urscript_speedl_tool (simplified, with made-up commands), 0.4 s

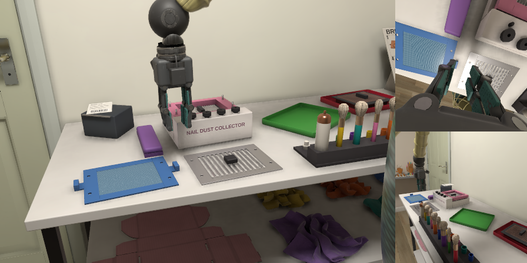R -61 264 755, 1 100 1, 95 -1 32, 33. Base. Camera 387, -2 37 93, 100 4 0

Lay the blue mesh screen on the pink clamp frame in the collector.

speedl(in_tool([-0.034, -0.032, 0.126, 0.00, 0.00, 0.00]), a=5)
rq_move(180)
set_base([0.000, 0.000, 0.000])
